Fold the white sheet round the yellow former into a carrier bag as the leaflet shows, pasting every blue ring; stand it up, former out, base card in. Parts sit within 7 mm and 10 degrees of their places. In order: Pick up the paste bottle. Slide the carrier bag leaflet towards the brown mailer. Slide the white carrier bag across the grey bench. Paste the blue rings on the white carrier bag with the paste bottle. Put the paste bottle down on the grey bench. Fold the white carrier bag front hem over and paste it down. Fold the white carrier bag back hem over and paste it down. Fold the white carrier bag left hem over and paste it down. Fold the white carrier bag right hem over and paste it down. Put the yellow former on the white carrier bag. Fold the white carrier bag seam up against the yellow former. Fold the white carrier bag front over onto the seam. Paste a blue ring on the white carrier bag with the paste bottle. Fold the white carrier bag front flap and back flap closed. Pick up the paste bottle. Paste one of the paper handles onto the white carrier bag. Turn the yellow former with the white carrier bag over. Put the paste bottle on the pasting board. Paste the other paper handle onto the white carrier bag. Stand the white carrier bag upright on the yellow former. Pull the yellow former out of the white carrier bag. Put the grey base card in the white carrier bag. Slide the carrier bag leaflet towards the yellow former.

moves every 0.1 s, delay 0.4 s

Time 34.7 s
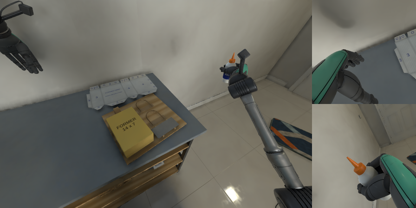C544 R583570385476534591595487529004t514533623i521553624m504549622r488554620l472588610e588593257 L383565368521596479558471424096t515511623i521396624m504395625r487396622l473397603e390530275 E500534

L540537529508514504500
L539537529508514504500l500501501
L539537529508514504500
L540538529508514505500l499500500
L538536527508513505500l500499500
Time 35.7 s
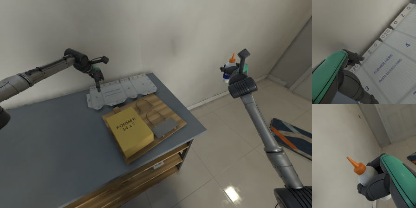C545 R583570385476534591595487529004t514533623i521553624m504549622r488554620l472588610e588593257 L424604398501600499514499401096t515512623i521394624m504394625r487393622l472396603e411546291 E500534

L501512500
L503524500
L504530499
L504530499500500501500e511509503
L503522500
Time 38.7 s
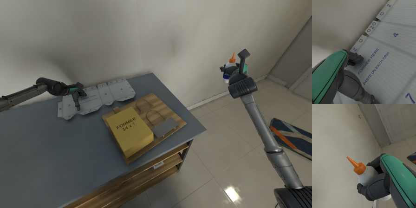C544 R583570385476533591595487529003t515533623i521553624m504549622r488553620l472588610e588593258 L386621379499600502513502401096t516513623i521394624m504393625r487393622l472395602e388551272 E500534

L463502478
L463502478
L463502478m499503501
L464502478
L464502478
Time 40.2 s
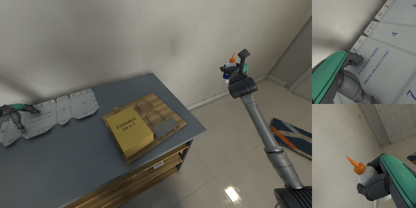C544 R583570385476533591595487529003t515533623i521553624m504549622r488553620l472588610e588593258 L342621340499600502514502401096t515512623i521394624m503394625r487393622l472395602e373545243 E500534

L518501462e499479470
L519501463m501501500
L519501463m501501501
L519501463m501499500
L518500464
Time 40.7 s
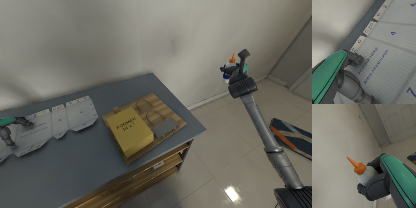C544 R583570385476533591595487529003t514533623i521553624m504549622r488554621l472588610e588593258 L350622320499600502514502401096t515512623i521394624m503395625r487393622l472395602e371533225 E500534

L518500464499501499500
L518501463
L519501464m500501501
L519501464
L518501466
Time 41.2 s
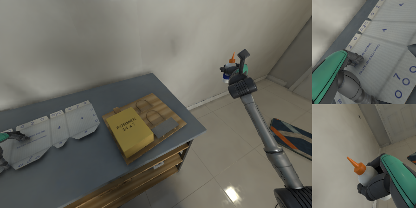C544 R583570385476533591595487529003t514533623i521553624m504549622r488554621l472588610e588593258 L359622301499600502513502401096t515512623i521394624m504394625r487393622l472395602e373522212 E500534

Rt503512497r500498499 L513501477
L506501491
L502495499
L501487501
L500474501e509477501
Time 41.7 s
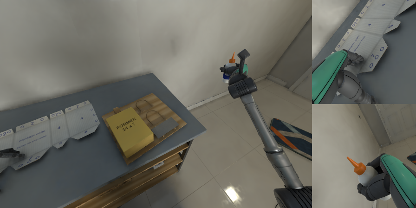C544 R583570385476533591595487529003t515533623i521553624m504549622r488554620l472588610e587593258 L367622285499600502513502401096t515512623i521394624m504393626r487393622l472395602e378515201 E500534

L500464500m500499499
L501470500
L501486500
L500497500
hold
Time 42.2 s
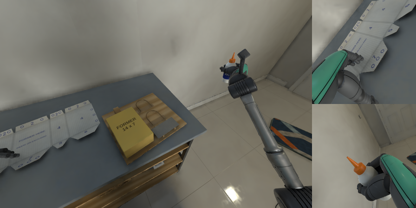C545 R583570385476534591595487529003t515533623i521553624m504549622r488554620l472588610e588593257 L367612285499600501513501401096t515512623i521394624m504394626r487393622l472395602e382507199 E500534

hold
L500500500
hold
hold
hold
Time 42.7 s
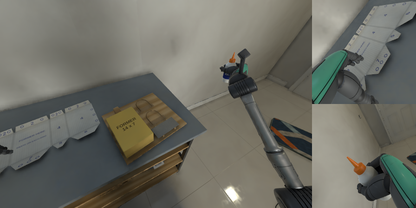C545 R583570385476533591595487529003t515533623i521553624m504549622r488554620l472588610e588593257 L367608285500600501513501401096t515512623i521394624m504393625r487393622l472395602e383507196 E500534

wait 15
Rt501513496
hold
hold
hold
Rt502511497
hold
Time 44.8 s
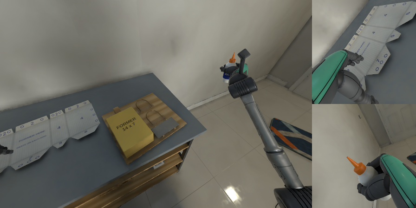C544 R583570385476533591595487529003t514534623i521553624m504549622r488554620l472588610e588593258 L367608285500600501513501401096t515512623i521394624m504393625r487393622l472395602e383507197 E500534

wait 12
R495484498507497489500 L520497513500503500500
R489468496515494478500 L542496526500507500500
R485463494518492473500 L553496532500509500500
R482466493518492472500 L551495532500509500500
R479467490517491471500 L550494532501509500500
R478470489516491471500 L550495531500509500500
R477475489515491471500 L551495532500509500500
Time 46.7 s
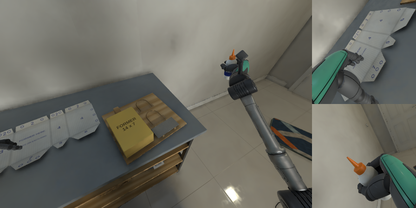C545 R579560383477524594586459531003t514534623i521553624m504549622r488554620l472588610e591593255 L381607293500600501505501400096t515512623i521394624m504393625r487393622l472395602e381506203 E500534

R476479489513491471500e497504495 L550495532500509499500
R476483488512491472500e489509496 L549495531501509499500
R476486487511491472500e466520499 L547495529501508500500
R477493487509491471500e445527502 L547496529500508500500
R477496486509491470500e455518504 L548495531500509500500
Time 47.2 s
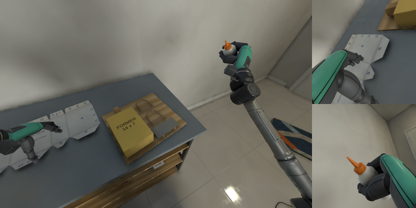C544 R567545378471512595545414524003t515534623i521553624m504549622r488554620l472588610e593592252 L408604310500600500488500401096t515512623i521394624m504393625r487393622l472395602e373521215 E500534

R477502486508492469500e484505503 L550495532501509500500
R478503485508492468500 L551494532501509500500
R481509485506492468500 L551495531500509500500e518533551
R482512486506493468500 L551495531501509500500
R484515487505494467500 L551495531501509500500
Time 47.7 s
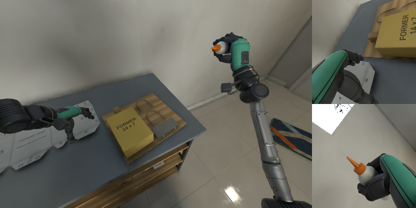C544 R554542371463515592490401512003t515534623i521553624m504549622r488554620l472588610e578600252 L434602327500600501473501404096t515512623i521394624m504393625r487393622l472395602e372542238 E500534

R486519487504495467500 L550495531501509499500
R490522488502496467500 L550495532501509499500
R492525488502497467500 L551495531500509500500
R496527489501498467500 L551495531501509500500e541505541
R499529490501499467500 L550495531501509500500e543500537
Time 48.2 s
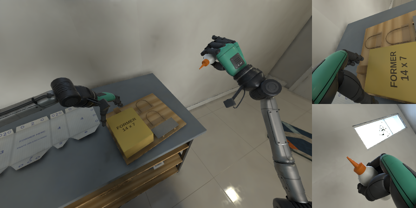C544 R545551364466528590435424499003t515534623i521553624m504549622r488554620l472588610e590595251 L461599343501600501457501410096t515512623i521394624m504393625r487393622l472395602e385557265 E500534

R503529490501501466500 L549495532501509500500e546499533
R506528490500502466500 L550494532501509499500e549496529
R509528491500504467500 L550495531501508499500
R511526492500505468500 L549495531501508499500
R509518494500504478500 L533497521501506499500
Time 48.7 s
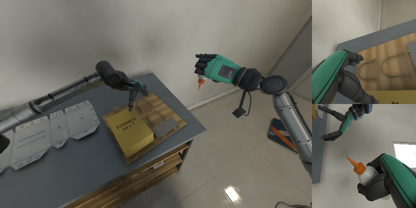C544 R544564359484541590405470496003t515534623i521553624m504549622r488554620l472588610e604585249 L485597358500600500444500417096t515512623i521394624m504393625r487393622l472395602e409559286 E500534

R504506497 L513498509
hold
hold
hold
hold
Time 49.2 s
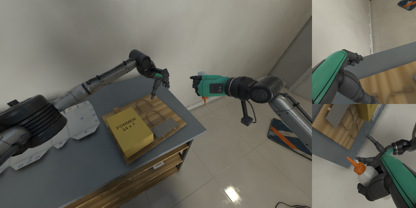C544 R549577356512542590402521503003t515534623i521553624m504549622r488554620l472588610e609579248 L507595372500600500433500426096t515512623i521394624m504393625r487393622l472395602e430556295 E500534

hold
L501500501
R500499499
L500500500
hold
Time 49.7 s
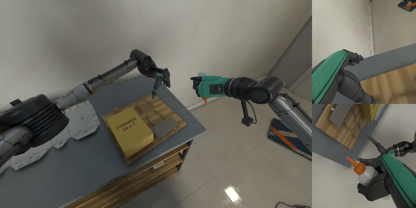C544 R549577355511542590402520503003t515534623i521553624m504549622r488554620l472588610e609579248 L507595372501600500433501426096t515512623i521394624m504393625r487393622l472395602e430556295 E500534

R500499500
hold
hold
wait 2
B499505505
B497513513
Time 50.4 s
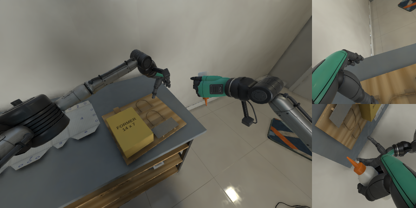C544 R550577356511542590402520503003t515534623i521553624m504549622r488554620l472588610e610579248 L507595372501600500433501426096t515512623i521394624m504393625r487393622l472395602e430557295 E500534

R498499499500500499500 B495523523
B493532533
R496498499 B490540541
B488547547
B486552553
B485556558
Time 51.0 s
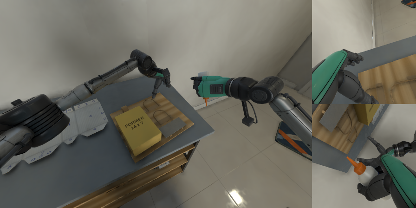C544 R550577355511542590402521503003t515534623i521553624m504549622r488554620l472588610e612579246 L507595372501600500433501426096t515512623i521394624m504393625r487393622l472395602e433556297 E500534

B484558560
B485559561
B485558560
B486556557
B487551552
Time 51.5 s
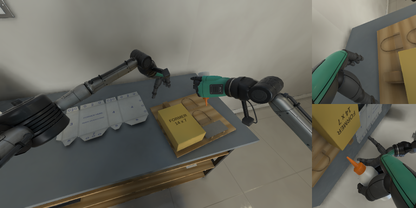C544 R550577355512542590402521503003t515534623i521553624m504549622r488554620l472588610e610579248 L507595372501600500433501426096t515512623i521394624m504393625r487393622l472395602e430557295 E500534

B488545546
B490538539
B493530530
Ri499490496 B496521521
B498511511
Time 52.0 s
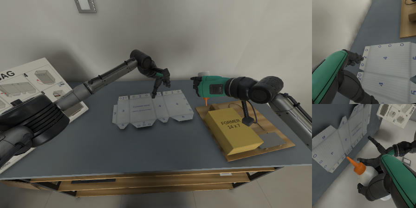C544 R550577356512542590402521503003t515534623i521553624m504549622r488554620l472588610e613579247 L508595372502600500433501426096t515512623i521394624m504393625r487393622l472395602e434557297 E500534

hold
hold
hold
hold
hold
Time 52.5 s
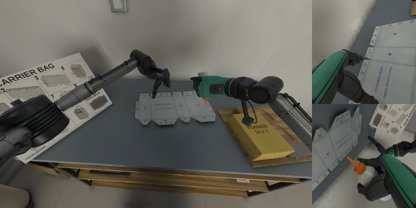C544 R550577356512542590402521503002t515534623i520553624m504549622r488554620l472588610e610579248 L508595372502600500433501426096t515512623i521394624m504393625r487393622l472395602e431557295 E500534

hold
hold
hold
hold
hold
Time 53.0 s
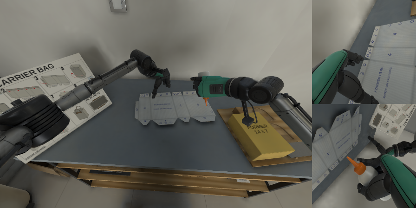C544 R550577356512542590402521503002t515534623i520552624m504549622r488554620l472588610e610579248 L507595372501600500433501426096t515512623i521394624m504393625r487393622l472395602e431557295 E500534

hold
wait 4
L502519498
L504536496500501501500
L504530496
hold
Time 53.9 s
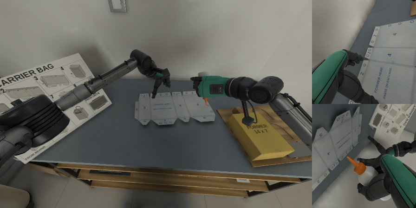C544 R550577356512542590402521503002t515534623i520552624m504549622r488554620l472588610e610579248 L507595372501600500433501426096t515512623i521394624m504393625r487393622l472395602e430557295 E500534

hold
hold
hold
hold
hold
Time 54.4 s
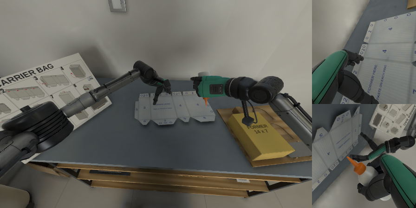C544 R550577356512542590402521503002t515534623i520552624m504549622r488554620l472588610e610579248 L509605371500600500433501426096t515512623i521394624m504393625r487393622l472395602e432561294 E500534

L499499500
hold
hold
hold
hold
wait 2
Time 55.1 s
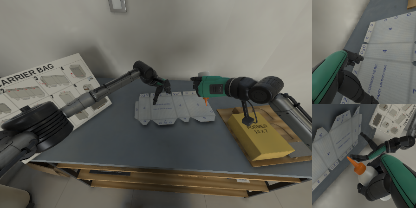C544 R550577356512542590402521503002t515534623i520552624m504549622r488554620l472588610e610579248 L508605371500600500433501426096t515512623i521394624m504393625r487393622l472395602e431561294 E500534

hold
hold
Rt501511498i500491497r500498499
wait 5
L500512499
L500525499
L500532499
L500529499501500499500
L500521499
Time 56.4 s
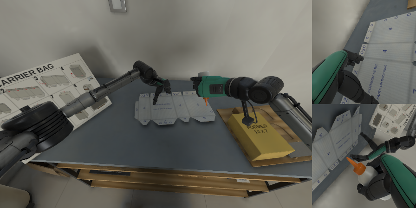C544 R550577356512542590402521503004t514532623i521553624m504549622r488554620l472588610e610579248 L508605372500600501433501426096t515512623i521394624m504393625r487393622l472395602e432562294 E500534

L500512499
L500507500
L500506500
L500504500
hold
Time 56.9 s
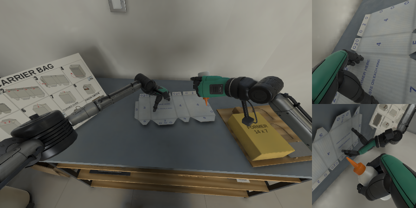C544 R550577356512542590402521503004t514532623i521553624m504549622r488554620l472588610e610579248 L509620371501600501433502426096t515512623i521394624m504393625r487393622l472395602e433567292 E500534

Lm500500501
hold
hold
hold
Rt502513496i499491496r500499500
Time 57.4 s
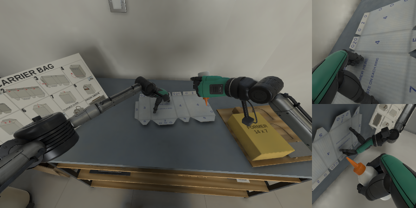C544 R550577356512542590402521503004t514532623i521553624m504549622r488554620l472588610e610579248 L509621372502600502433502426096t515512623i521394624m504394625r487393622l472395602e434568292 E500534

hold
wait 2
Rt501510497i499492497r500497499 L498503493
L496503479e481502495
L493502466
L492502461
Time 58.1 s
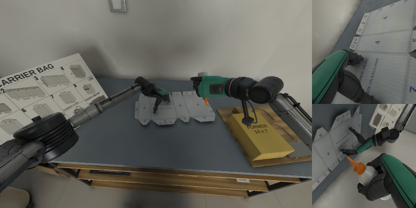C544 R550577356512542590402521503002t515534623i521552623m504549622r487554621l472588610e610579248 L509621371502600502433503426096t515512623i521394624m504393625r487393622l472395602e433568292 E500534

L492502460m500503500
L492502461m500504500
L492502461
L492502460t501500500
L493502466m501503501
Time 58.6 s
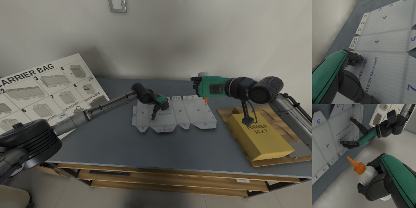C544 R550577356511542590402521503002t515534623i521552623m504549622r487554621l472588610e610579248 L506621356502600502433503426096t515512623i521394624m504392625r487393622l472395602e420571286 E500534

L496502480
L499499493
L500493498
L500481500m500502501e498490506
L500466500m500499500
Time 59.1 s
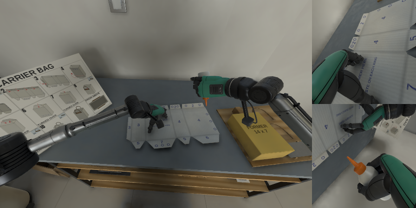C544 R550577356512542590402521503002t515534623i521552623m504549622r487554621l472588610e610579248 L502621339502600502433503426096t515512623i521394624m504394625r487393622l472395602e410573280 E500534

L500463500
L500477500m500498499
hold
hold
hold
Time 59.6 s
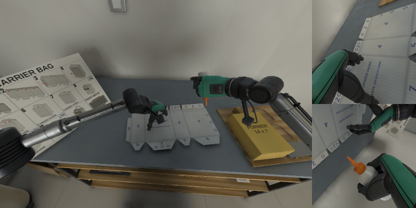C544 R550577356512542590402521503002t515534623i521552623m504549622r487554621l472588610e610579248 L502610339501600501433502426096t516512623i521394624m504395626r487393622l472395602e409568282 E500534

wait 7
Rt500510498i500493498r501497499
hold
hold
hold
hold
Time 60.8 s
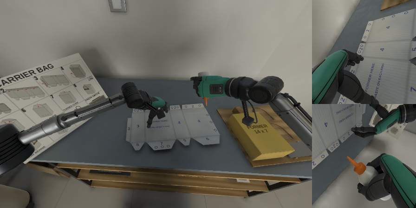C544 R550577356512542590402521503002t515534623i521553624m504549622r487554620l472588610e610579248 L502608339501600501433502426096t516512623i521394624m504394625r487393622l472395602e409568282 E500534

hold
hold
Rt501512496
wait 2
R481509486501497498500t501510498 L475493495500499500500t499496501i500501500m500502500r500501500l500501501
R461518473503494497500 L450488491499497500500t499487501i500507501m500508500r500507500l500505503
R451521466503492497500 L437485488499496499500t500483501i500512501m500513500r500512500l500509505
R451520466503492496500 L437485488499496499500t500486501i500514501m500513501r500511499l500508504e455478465
R453521467503492496500 L439485489499496500500t500487500i500513500m500513500r500511500l500510504
R454522468503492496500e480522491 L440484489498496500500t500487500i500512500m500512500r500512500l500510503
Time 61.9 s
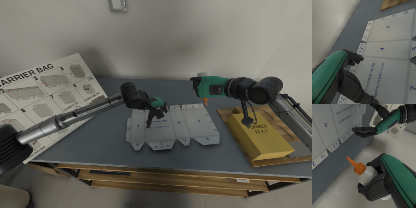C544 R542581350509540591403523499003t514533623i522553624m504549622r488554621l472588610e608581246 L492606337501600501434501425095t515507624i521397625m504397625r487396622l472397603e400566277 E500534

R454522468503492497500t502512497 L439486488498496500500t500489500i500511500m500512500r500512500l500509502
R456520469503493497500 L438485489499496500500t500497500i500511500m500511500r500512500l500511500
R472512480 L438485489499496500500t500498500i500505500m500505500r500505500l500510500
R490504492500498499500 L443485489499497500500t500498500i500504500m500504500r500505500l500504500
L464491493499498500500r500504500l500502500
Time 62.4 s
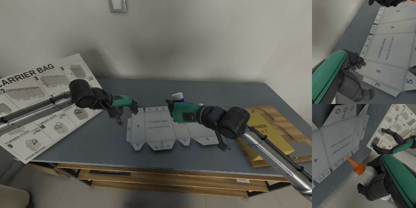C544 R516593333498535594406530487003t515533623i522553624m504549622r488554621l472588610e599592242 L460599332502600499440501420051t515484624i521418625m504418625r487416622l472413609e380553257 E500534

Lt500497500i500504500r500503500
Lt500499500i500501500
Li500499500
L500499500
hold
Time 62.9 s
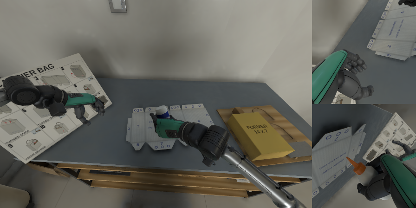C544 R509596328495533594407533483003t515533623i522553624m504549622r488554621l472588610e596595241 L438593328503600499444500417041t515481624i521426625m504426625r487425622l473423609e372542241 E500534

R500499500
L500499500
hold
hold
hold
